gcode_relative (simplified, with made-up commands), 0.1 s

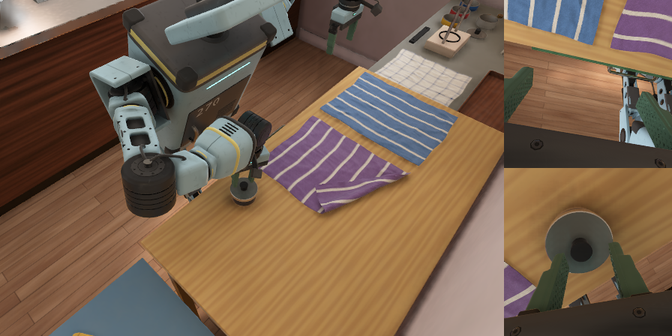R 325 -123 954, -8 -12 -99, -36 -92 14, 44. L 268 405 1147, 0 0 -100, 0 -100 0, 110. Base. Camera 741 -546 1745, -42 47 -78, 73 68 1

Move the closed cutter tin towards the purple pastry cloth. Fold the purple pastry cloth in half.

T1 G91 G1 X13.4 Y2.3 Z9.5 A0.6 B0.0 C-3.6 S43.9
